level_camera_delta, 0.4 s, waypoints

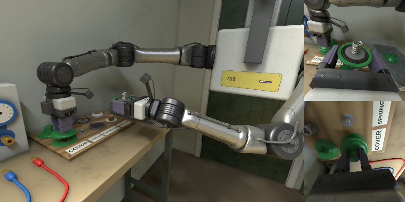R -289 228 463, 0 100 0, 87 0 -50, 28. L -89 154 512, -87 0 49, 49 0 87, 78. Base. Camera 294, 1 27 96, 100 -4 0

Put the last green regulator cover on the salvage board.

R500524500500500500472 L500500500500500500490
